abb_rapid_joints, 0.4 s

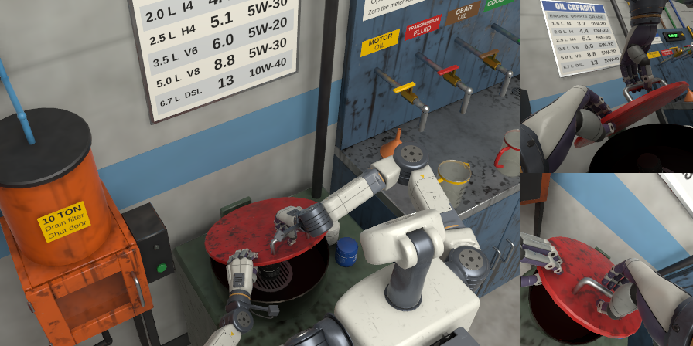R joints 98 19 -96 116 54 -89 99, 501 16 1074, 9 0 -100, 100 0 9, 30, tips 15 23 124, 21 68 125, 4 67 125, -12 68 122, -28 71 109. L joints 31 66 -65 125 -72 -28 143, 501 124 1032, 59 -63 -51, -56 14 -82, 8, tips 15 -32 124, 21 -54 125, 4 -55 125, -12 -58 120, -27 -62 109. Torso joints 748. Camera -423 619 2435, 62 -35 -71, -50 -86 -1
T_ROB_R: MoveAbsJ [98.4,19.3,-96.3,116.1,53.9,-88.9,99.0], vmax, fine, tool0;
T_ROB_R: g_MoveTo 29.6;
T_ROB_R: Set_thumb [15.4,23.3,123.9];
T_ROB_R: Set_index [20.9,68.4,125.3];
T_ROB_R: Set_middle [3.6,67.3,125.1];
T_ROB_R: Set_ring [-12.4,68.1,121.8];
T_ROB_R: Set_little [-27.5,70.9,109.0];
T_ROB_L: MoveAbsJ [30.9,65.6,-65.5,125.0,-72.4,-27.8,143.3], vmax, fine, tool0;
T_ROB_L: g_MoveTo 8.0;
T_ROB_L: Set_thumb [15.4,-31.6,124.4];
T_ROB_L: Set_index [21.2,-54.4,124.8];
T_ROB_L: Set_middle [4.5,-54.9,125.5];
T_ROB_L: Set_ring [-11.9,-58.0,120.5];
T_ROB_L: Set_little [-27.5,-62.3,109.2];
Set_torso [748.4];

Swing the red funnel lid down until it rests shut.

T_ROB_R: g_MoveTo 17.7;
T_ROB_R: Set_thumb [15.4,28.0,123.9];
T_ROB_R: Set_index [20.9,60.1,125.3];
T_ROB_R: Set_middle [3.7,59.0,125.1];
T_ROB_R: Set_ring [-12.4,59.3,121.4];
T_ROB_R: Set_little [-27.6,62.5,109.0];
T_ROB_L: MoveAbsJ [31.1,65.7,-65.4,125.1,-72.0,-27.6,143.1], vmax, fine, tool0;
T_ROB_L: g_MoveTo 0.0;
T_ROB_L: Set_thumb [17.2,-50.0,118.3];
T_ROB_L: Set_index [20.9,-50.4,123.5];
T_ROB_L: Set_middle [4.5,-52.0,124.5];
T_ROB_L: Set_ring [-11.9,-58.1,120.5];
T_ROB_L: Set_little [-27.6,-62.2,109.2];
